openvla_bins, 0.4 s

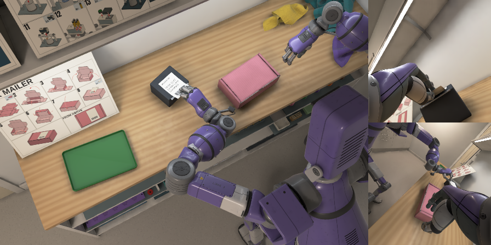R 436 -255 1404, -1 37 93, -87 46 -19, 37, tips 15 21 125, 24 73 126, 6 73 125, -10 40 66. L 1 -124 1410, -61 -33 72, 41 65 64, 0, tips 15 -41 123, 24 -52 125, 7 -52 124, -10 -41 60. Base. Camera 1367, 1 -36 -93

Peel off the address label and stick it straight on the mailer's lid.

105 115 137 127 129 130 99 128 128 128 128 128 128 128 128 128 128 128 128 140 106 79 129 127 130 0 128 128 128 128 128 128 128 128 128 128 127 127 128 128 128
